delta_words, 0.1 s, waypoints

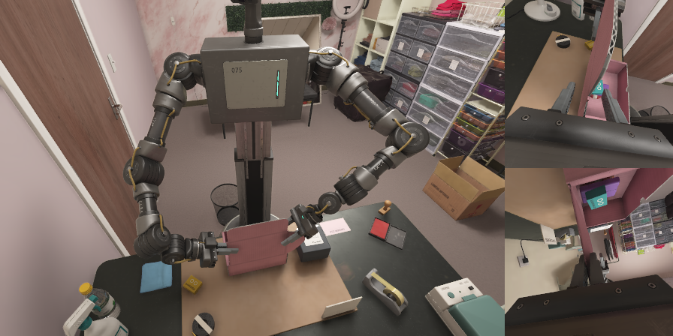R -79 768 463, 90 37 22, -24 0 97, 6. L 94 749 502, -75 64 -17, -23 0 97, 50. Base. Camera 1709, -1 65 76, 100 2 0

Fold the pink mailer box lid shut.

R right 1 tipaway 0 close 2 L right 13 down 3 away 6 tipaway 0 B500500500
